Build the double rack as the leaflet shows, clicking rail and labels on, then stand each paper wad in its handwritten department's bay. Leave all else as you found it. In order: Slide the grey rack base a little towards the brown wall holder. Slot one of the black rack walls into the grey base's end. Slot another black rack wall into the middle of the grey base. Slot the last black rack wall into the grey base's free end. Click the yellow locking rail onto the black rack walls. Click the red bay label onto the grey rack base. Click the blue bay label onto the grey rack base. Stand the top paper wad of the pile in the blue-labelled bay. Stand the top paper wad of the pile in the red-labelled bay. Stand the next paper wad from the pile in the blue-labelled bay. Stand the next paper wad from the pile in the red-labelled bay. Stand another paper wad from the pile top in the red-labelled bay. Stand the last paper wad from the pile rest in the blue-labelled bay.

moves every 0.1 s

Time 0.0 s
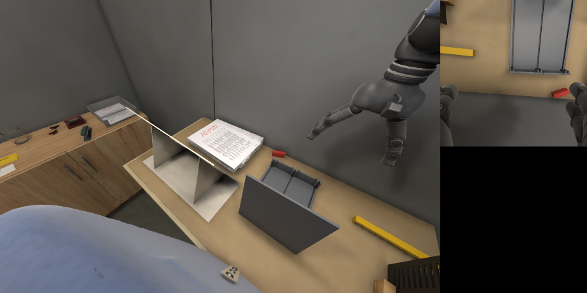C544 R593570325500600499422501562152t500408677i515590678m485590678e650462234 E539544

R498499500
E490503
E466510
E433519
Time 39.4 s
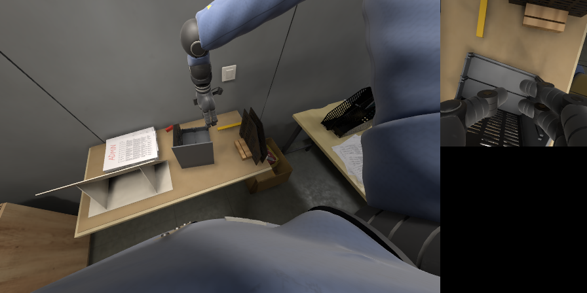C557 R490632376504600501539499408015t500480676i515518678m485518678e582496368 E495556

R535498501500530500500
R534498502500530500500
R534498502501530500500e538506491
R535498502501530500500e540505489
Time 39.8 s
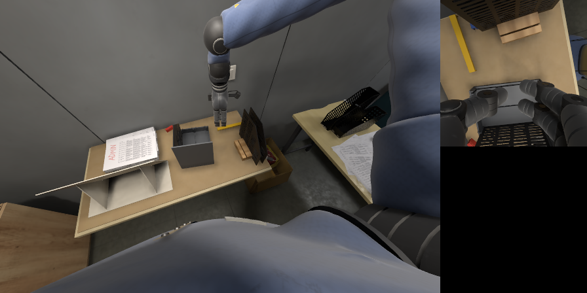C557 R505632377503600500493500400015t500480676i515518678m485518678e599499365 E495556

R535498501500530500500e539508489
R535498502500530500500e539509488
R534499502500529500500e538509487
R534498502500530500500e539508485
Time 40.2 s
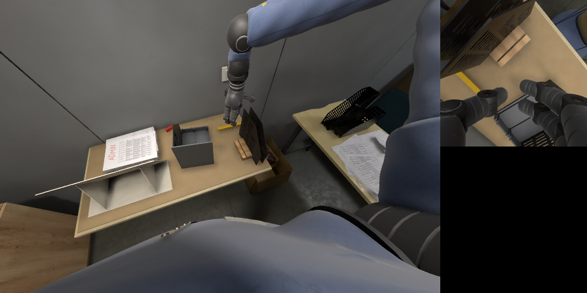C556 R521631379502600499449500414015t500480676i515518678m485518678e616502359 E495556

R534498502500530500500e537509484
R534498502501530500500e536509483
R534498501501529500500e537508481
R531498501500527500500e533509482
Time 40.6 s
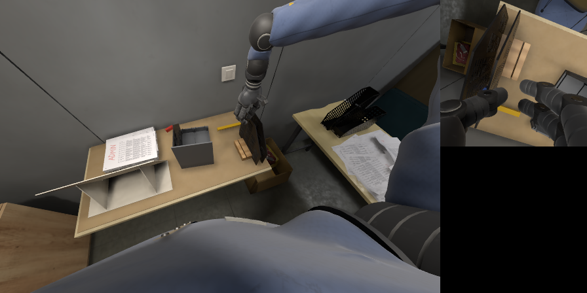C556 R537631380500600500416500446015t500480676i515518678m485518678e632505352 E495556

R523499500500520500500e525508486
R514498500500513500500e515505491
R506498500500506500500
R500499499500502499500
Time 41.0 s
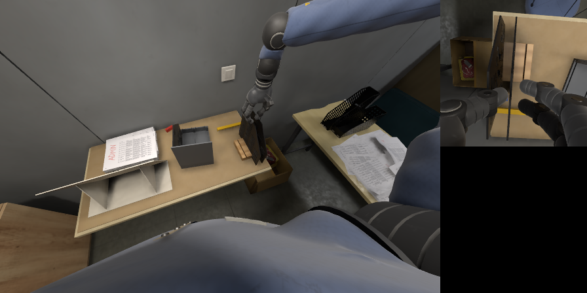C556 R544631381499600500406499466015t500480676i515518678m485518678e639507347 E495556

hold
hold
R500507499
R501515499
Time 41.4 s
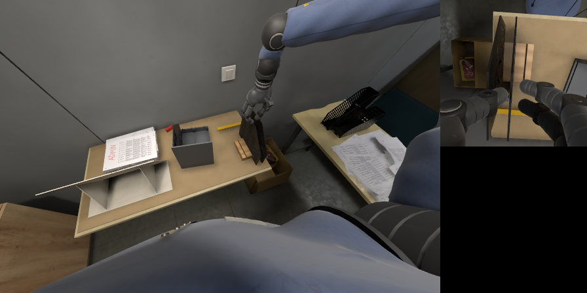C556 R545633381500600500406500466015t500480676i515518678m485518678e639508348 E495556

R500517499
R499515498t500503500i500497500m500497500
R499512498t500504500i500496500m500496500
R499508499
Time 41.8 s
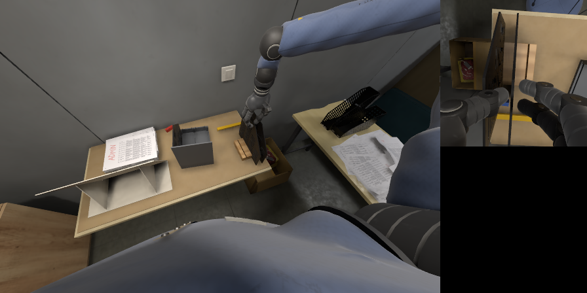C556 R545640381500600500406500466011t500482676i515516678m485516678e638512350 E495556

R499504498t500504500i500496500m500496500
Rt500504500i500496500m500496500
Rt500504500i500496500m500496500
Rt500504500i500496500m500496500
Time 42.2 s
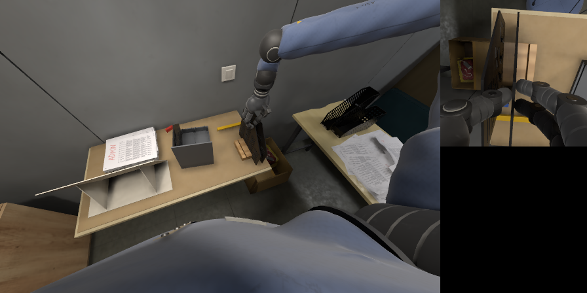C556 R545641381500600500406500466003t500487676i515512678m485512678e638513350 E495556

Rt500499500i500495500m500495500
Rt500511495i500491496m500491496
Rt500524487i500482491m500482491
Rt500535479i500476486m500476486
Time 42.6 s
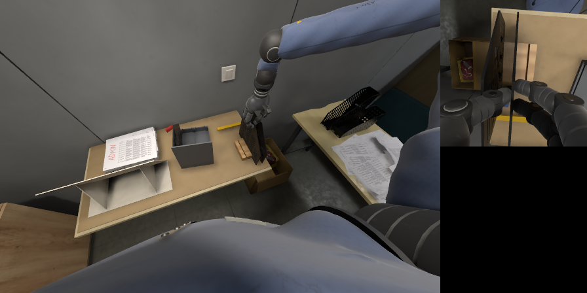C556 R545641381500600500406500466000t500488676i515509677m485509677e638513350 E495556

Rt500533480
R498499499t500533480i500476487m500476487
hold
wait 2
R500485500499501504500e512496489
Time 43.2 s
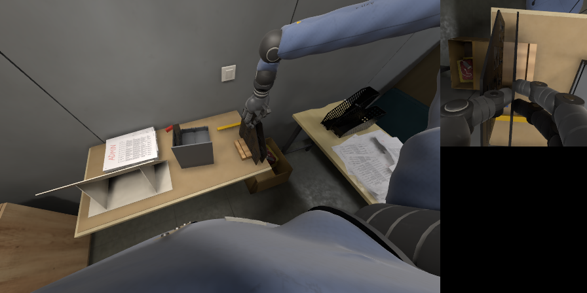C556 R545641381500600500406500466000t500489676i515509677m485509677e638513350 E495556

R501471500498501507500
R499465497498498505500
R492465495499494503500
R481476494500485501500e490485502
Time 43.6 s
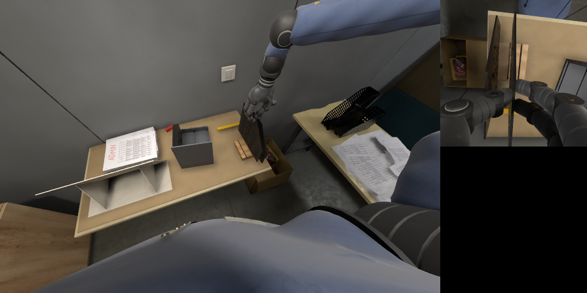C556 R543628380492600497407492463000t500489675i515509677m485509677e644508344 E495556

R473489493501477499500
R468496492501472498500
R469498490501470498500
R470497489502470499500e471492515
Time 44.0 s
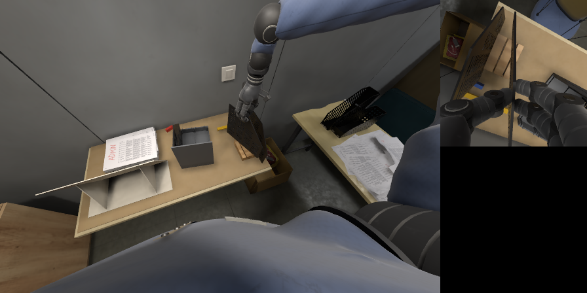C556 R532626377496600496430494429000t500489675i515509677m485509677e632503351 E495556

R471496489502470499500e471490514
R471496489502470499500e470491513
R469497489501470499500e469491513
R469497490501470499500e468492512
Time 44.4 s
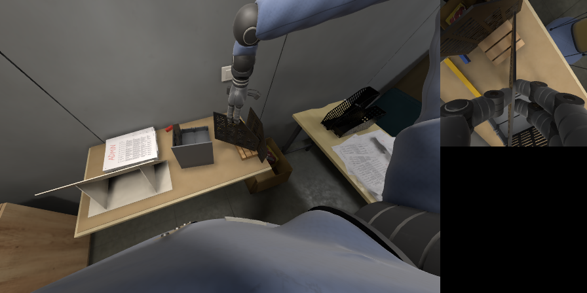C556 R519625373499600497469497405000t500489675i515509677m485509677e617497357 E495556

R468497491501470499500e468491511
R469497490501470499500
R470497492501470499500
R472498498500470499500
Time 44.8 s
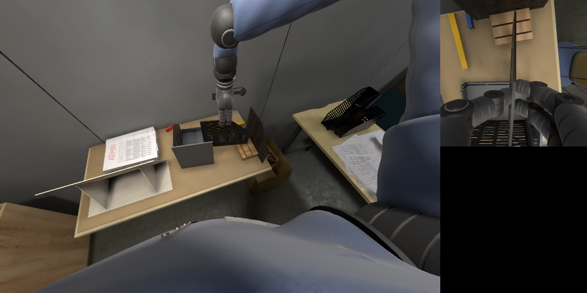C556 R506624369502600499516498401000t500489675i515509677m485509677e602493362 E495556

R473498505499470498500e466494508
R473498511499470498500e465491506
R473498514499470499500
R474498515499470499500
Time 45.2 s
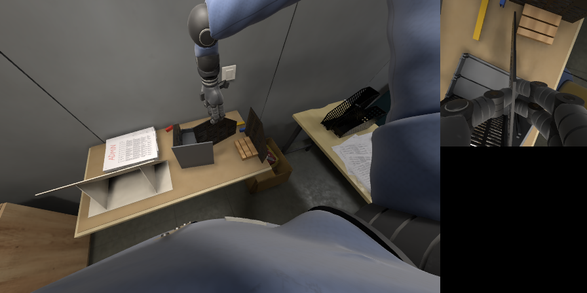C556 R495624374506600498559495419000t500489675i515509677m485509677e586489365 E495556

R474498515499470498500
R474500513500471498500
R475502509500474499500
R479505498500481500500e474499502
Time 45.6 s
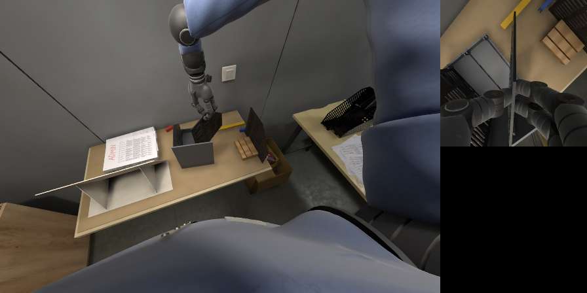C557 R484625380509600499587492451000t500489675i515509677m485509677e571488366 E495556

R484508489500488500500e480502502
R491505490
hold
hold
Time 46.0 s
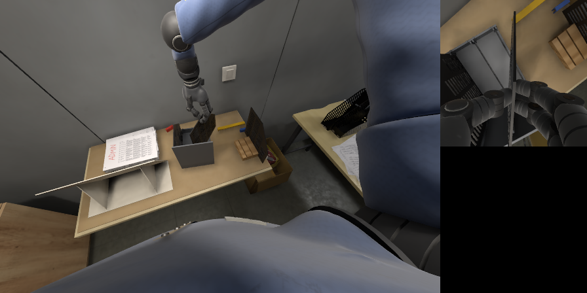C556 R480627378509600500592492461000t500489675i515509677m485509677e566488367 E495556

R500499499500500500500
hold
R498499497
R498498493500499501500
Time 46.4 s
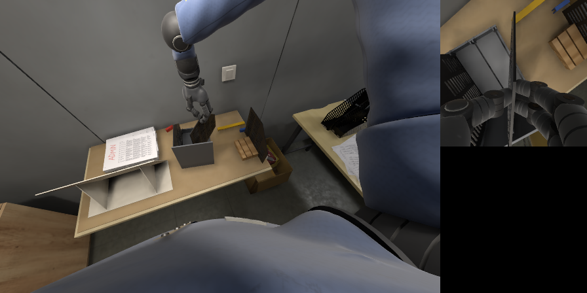C557 R480628378509600500592492461000t500489675i515509677m485509677e566488367 E495556

R499498490501499503500
R501499491
R502499494
R498499497499497500500
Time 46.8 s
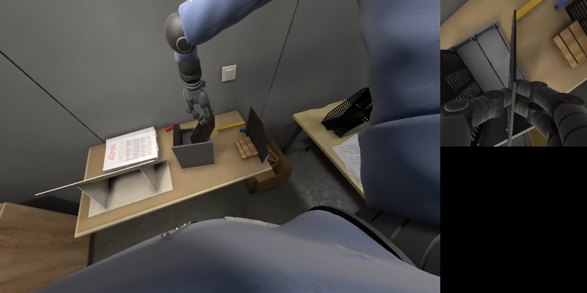C556 R480628375506600501592495462000t500489675i515509677m485509677e569488367 E495556

R495499499499493500500
R491499501500489499500
R487498501500486500500
R482498501499482500500
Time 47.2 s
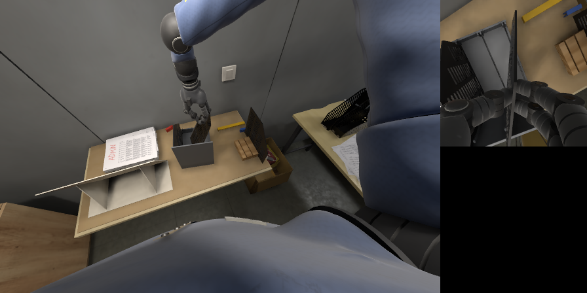C557 R477628376506600501597494476000t500489675i515509677m485509677e565487366 E495556

R479499501499478500500
R478500500498478500500e478499500
R479500500496481500500e480500500
R484500501494486500500e485504502
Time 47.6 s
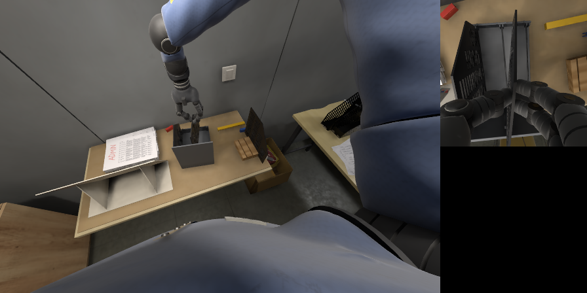C556 R468628377507600499600494507000t500489675i515509677m485509677e556486366 E495556

R489501501493491500500e489507503
R494502501494495500500
R497504500496498500500
R499504498
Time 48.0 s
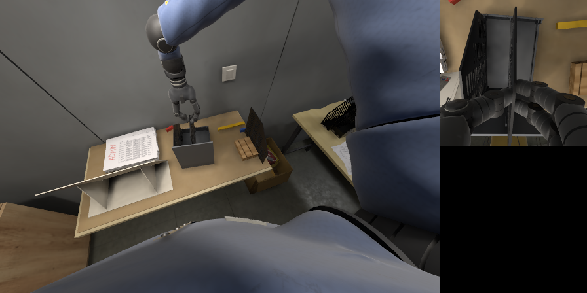C557 R466630377507599492598494517000t500489675i515509677m485509677e553488367 E495556

R499503498499500500500
R498502498499499500500t500531481i500475487m500475486
R497502499499498500500
R496501499499497500500
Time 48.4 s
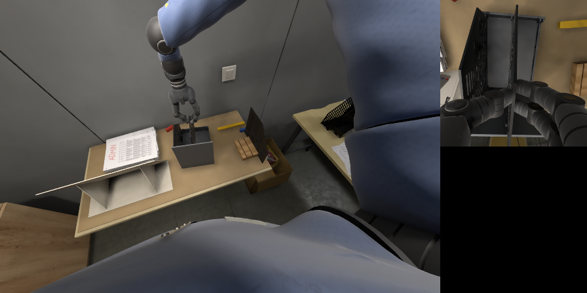C556 R465631377507599492598494518000t500489675i515509677m485509677e552489368 E495556

R496501499
R499502498500500500500
R500503497501501500500
R501504496503502501500
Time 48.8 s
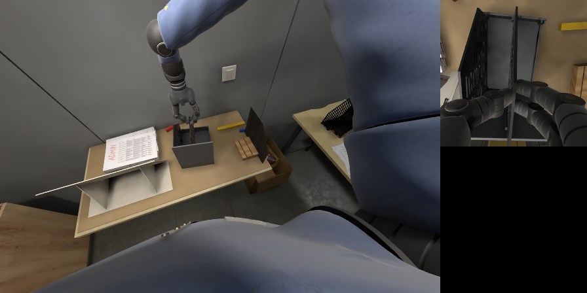C557 R465633377507599493598494519000t500489675i515509677m485509677e551490367 E495556

R501504496504502501500
hold
hold
R499499499
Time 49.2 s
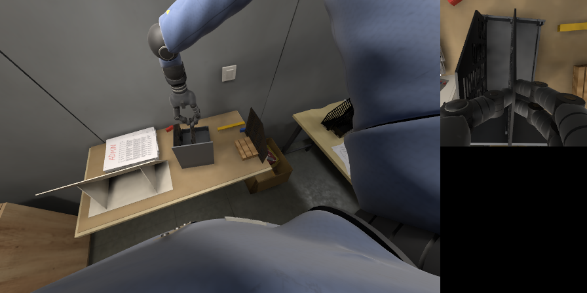C556 R465634376506600496598494517000t500489675i515509677m485509677e552490368 E495556

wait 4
R500499499
hold
hold
R500507498501500500500
